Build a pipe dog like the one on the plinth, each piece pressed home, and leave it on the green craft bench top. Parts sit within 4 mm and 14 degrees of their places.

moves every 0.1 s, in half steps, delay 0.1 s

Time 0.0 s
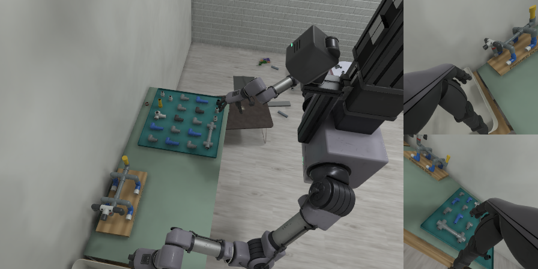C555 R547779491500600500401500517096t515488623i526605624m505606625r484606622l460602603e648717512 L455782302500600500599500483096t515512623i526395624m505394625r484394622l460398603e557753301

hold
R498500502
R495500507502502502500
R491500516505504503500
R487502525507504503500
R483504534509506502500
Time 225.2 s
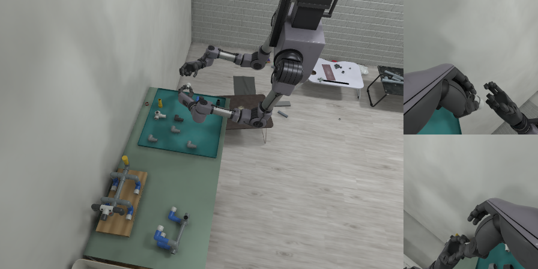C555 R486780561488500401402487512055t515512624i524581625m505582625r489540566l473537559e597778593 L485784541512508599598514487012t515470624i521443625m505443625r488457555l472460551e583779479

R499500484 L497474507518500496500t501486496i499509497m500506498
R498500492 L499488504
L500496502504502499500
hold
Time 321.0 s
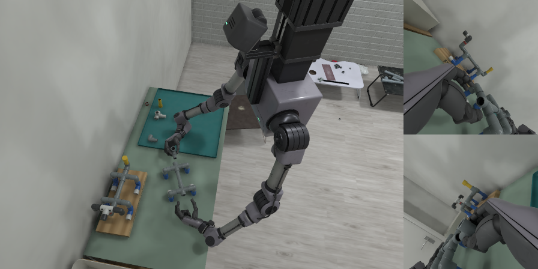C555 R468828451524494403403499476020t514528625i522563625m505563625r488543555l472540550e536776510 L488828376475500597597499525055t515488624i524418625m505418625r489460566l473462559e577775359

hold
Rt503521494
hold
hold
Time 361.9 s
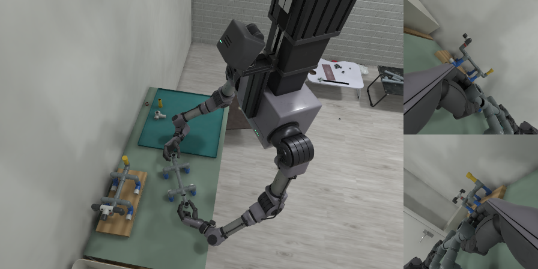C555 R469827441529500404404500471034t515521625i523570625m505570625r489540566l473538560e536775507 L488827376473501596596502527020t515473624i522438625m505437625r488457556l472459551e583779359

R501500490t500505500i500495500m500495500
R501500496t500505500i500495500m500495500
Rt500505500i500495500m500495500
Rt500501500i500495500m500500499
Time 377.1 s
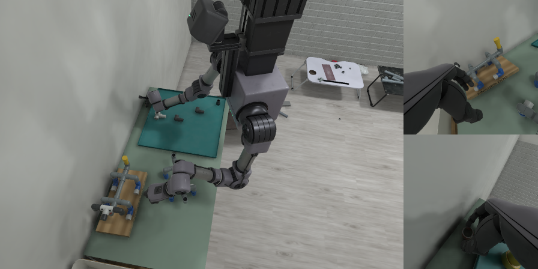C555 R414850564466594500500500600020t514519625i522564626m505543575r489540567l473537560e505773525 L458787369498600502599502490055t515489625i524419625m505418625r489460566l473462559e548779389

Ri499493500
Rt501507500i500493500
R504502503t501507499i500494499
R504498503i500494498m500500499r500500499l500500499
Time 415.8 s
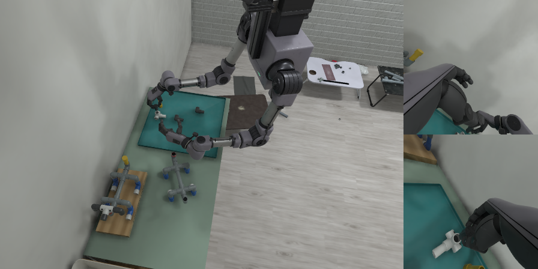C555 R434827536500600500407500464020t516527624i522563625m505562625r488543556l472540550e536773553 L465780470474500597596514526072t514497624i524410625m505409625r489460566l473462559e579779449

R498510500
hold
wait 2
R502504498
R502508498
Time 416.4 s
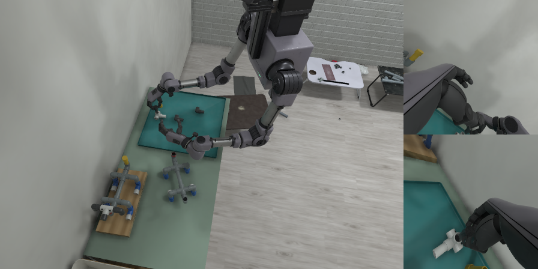C555 R434829536500600500407500464020t516527624i522563625m505562625r488543556l472540550e536773553 L465780470474500597596514526072t514497624i524410625m505409625r489460566l473462559e579779449

R505514497502500502500
R505518497
R505524497502500502500
R502522498
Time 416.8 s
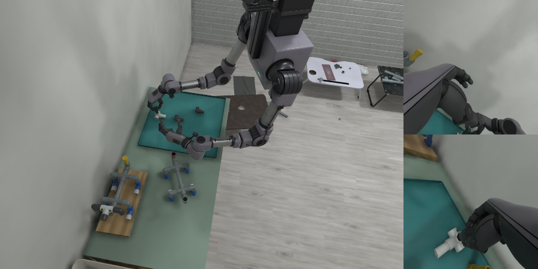C555 R434832536498600501407499464020t516527624i522563625m505562625r488543556l472540550e537773553 L465780470474500597596514526072t514497624i524410625m505409625r489460566l473462559e580779449

R500516500
R500510500
hold
R500502500
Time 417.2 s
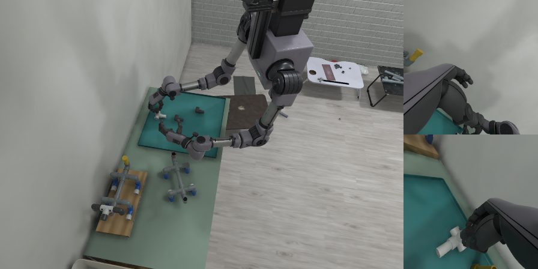C555 R434835536498600501407498464020t516527624i522563625m505562625r488543556l472540550e536773553 L465780470474500597596514526072t514497624i524410625m505409625r489460566l473462559e579779449

hold
hold
R500502500t502525491i499487495m500489495l500500501
R500506500t505541481i498478491m500481490r500500501
R500510500t507549471i498473487m500476486
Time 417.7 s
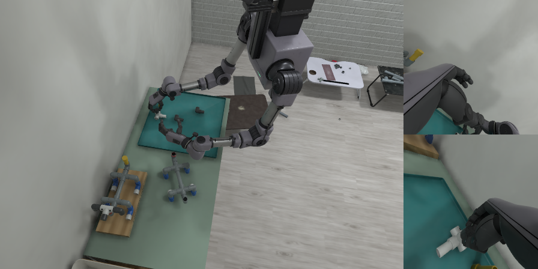C555 R434835536498600501407498464020t516528624i522563625m505562625r488543556l472540551e536773553 L465780470474500597596514526072t514497624i524410625m505409625r489460566l473462559e579779449

R500514500t507549471i498473487m500475486
R500518500t508550471i498471487m500474486
R504524499t508549471r500500499
R506528499l500500499
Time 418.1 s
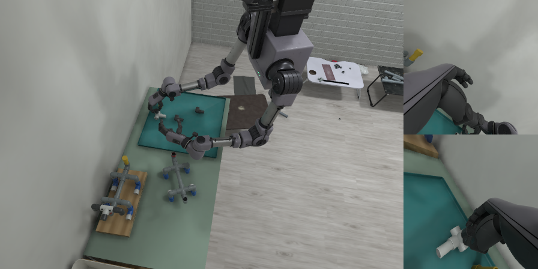C555 R434836536497600501407498464018t514529624i522563625m505562625r488543557l472540551e536773553 L464780470474500597596514526072t514497624i524410625m505409625r489460566l473462559e580778449

hold
R513520498
R513508498
R511494498
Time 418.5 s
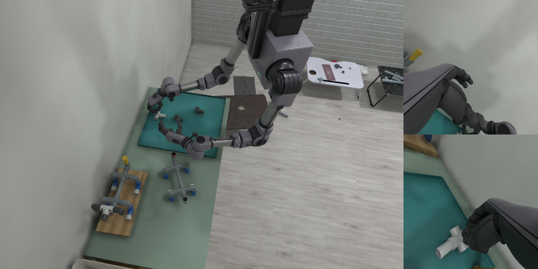C555 R433837536497600501407498465018t514530624i522563625m505563626r488543556l472540551e535772553 L464780470474500597596514526072t514497624i524410625m505409625r489460566l473462559e579778449

R506480499
R500468500
R498464500
R500474500
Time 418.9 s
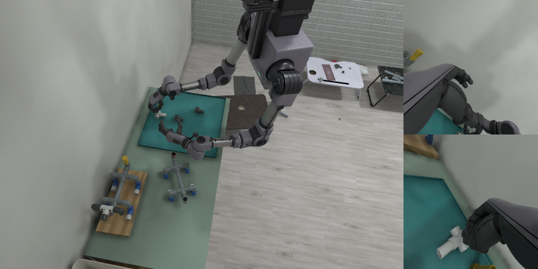C555 R434832536498600501407498464018t514529624i522563626m505563626r488543556l472540550e537773553 L465780470474500597596514526072t514497624i524410625m505409625r489460566l473462559e579779449

R500484500
R500492500
hold
R500500500
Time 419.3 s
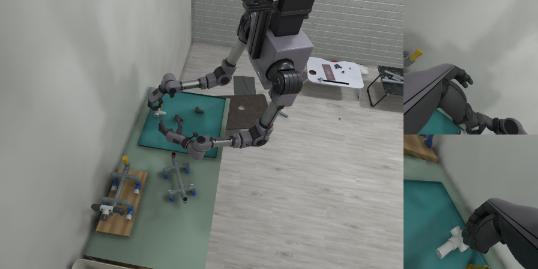C555 R434829536498600501407498464018t514529624i522563626m505563626r488543556l472540550e537773553 L465780470474500597596514526072t514497624i524410625m505409625r489460566l473462559e579779449

hold
hold
R500490500t508547473i498473488m500474486 L502500500495500505500t501498500i500503500m500502500
R500478498t506541479i498477490m500478488 L504498501488498510500t501495500i499506500m500505500
R501464492498496500500t505534485i498481493m500481491 L506498501478498520500
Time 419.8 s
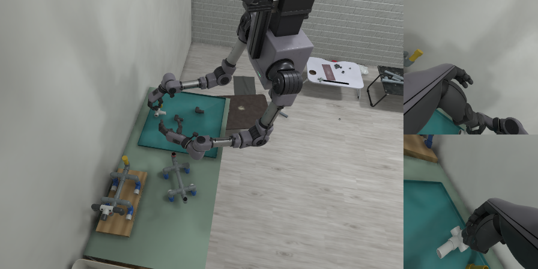C555 R435828536498600501407498464018t514529624i522563626m505563626r488543556l472540550e538773552 L465780470474502597595517525070t515496624i524411625m505410625r489460566l473462559e580779449

R505454485494490501500t505530488i499483494m500483492 L509498504468496531500t500495500i499506500m500505500
R514460468485480505500t504528490i499484495m500485494 L510496502459494537500t500495500m500505500
R524472449478470508500t504526491i499486495m500486494 L512496502454494540500t500497500i500502500m500501500
R533482431471460515500t503525492m500487495 L512498502454494542500t500490500i500505500m500504500r500500498l500500499
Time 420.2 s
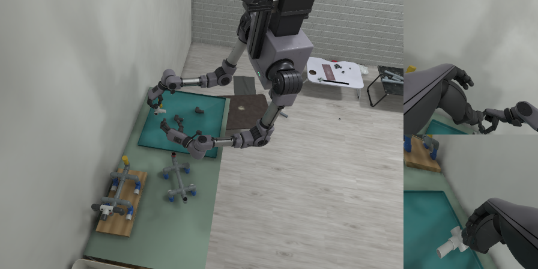C555 R437819530496600493411493455019t514528624i522563626m505563626r488543556l472540550e540774553 L467780470468521592587544520058t515490624i524418625m505417625r489460566l473462559e582779448

R535484419464456520500t503524492i499487496m500488495 L510496500454494542500t500499500i500501500m500501500r500500501l500501500
R540478416458456527500t503523492i499488496 L508496499451494544500t500494500i500503500m500504500r500500499
R541466420458460531500i499489496m500489495 L507496497454494542500t500503500i500498500m500499500r500500501
R542450424457466535500t503522493 L507494497453492544500m500499500
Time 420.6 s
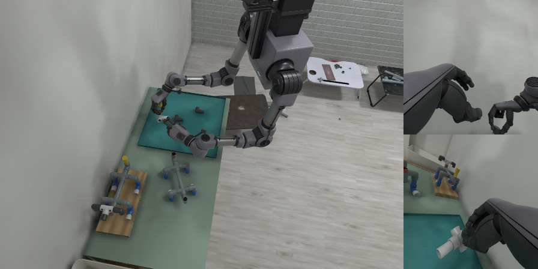C555 R443815514487594470429470436020t514528624i522563626m505563626r488543556l472540550e545776555 L468780470456537582571571505051t515486624i523420625m505419625r489460566l473463559e584779448

R541438430454472538500 L505494497456492543500m500499500
R542428439452478542500i499489497m500490496 L500498500459492537500
R542420449454484542500 L493500505466494532500
R537418462457490537500 L486506512478496522500
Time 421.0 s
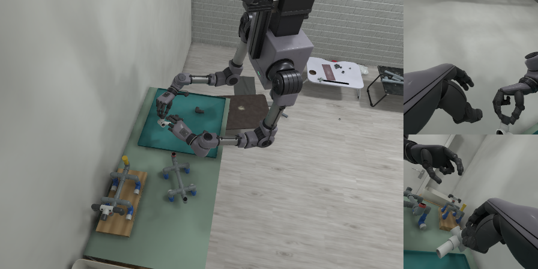C555 R452802498473574438456434439020t514528624i522563625m505562626r488543556l472540550e552778558 L468780469439546564547587482054t515488624i524419625m505418625r489460566l473463559e586779448

R531424473462494532500 L481510515488498512500
R521444486471498523500 L483510513495498505500
R513464494481500513500 L488506510498500502500
R507482497491500506500 L495504505
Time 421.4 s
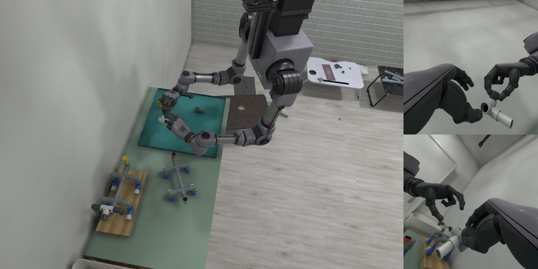C555 R458785492462548421477412458020t514528624i522563626m505563626r488543556l472540550e558779561 L465781471432546558537589473054t515488624i524419625m505418625r489460566l473463559e583779451

hold
hold
hold
L498502502t500498500i500502500m500502500
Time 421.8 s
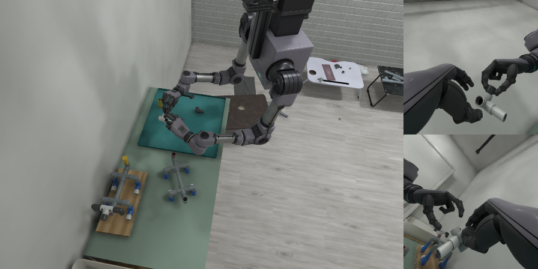C555 R459783491461543419480410462020t514528624i522563626m505563626r488543556l472540550e558780562 L464782472432546558537589472054t515488624i524419625m505418625r489460566l473463559e583779452

L493504505t500495500i500505500m500505500
L488508510502500498500
L485512514503500496500t500495500i500505500m500505500
Rt502521494 L483512515t500496500i500505500m500505500
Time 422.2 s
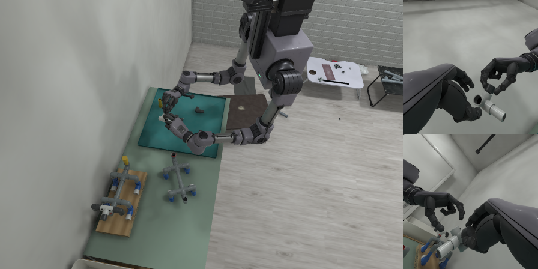C555 R459783491461543419480410462020t514528624i522563626m505563626r488543556l472540550e558780562 L462783473433546558538589473046t515484624i523423625m505423625r489460566l473463559e581779453

L483512515501500496500t500496500i500505500m500505500
L486510512t500496500i500505500m500505500
L490508508t500496500i500504500m500505500
Lt500496500i500504500m500505500
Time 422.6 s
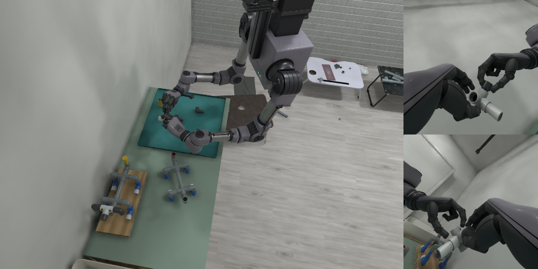C555 R459783491461543419480410462020t514527624i522563626m505563626r488543556l472540550e558780562 L459786477434547558539588474034t515479624i523429625m505429625r489460566l473463559e577779456

L498500502502500500500t500496500i500504500m500505500
L500500500t500495500i500504500m500505500
Lt500495500i500504500m500505500
Lt500495500i500504500m500505500
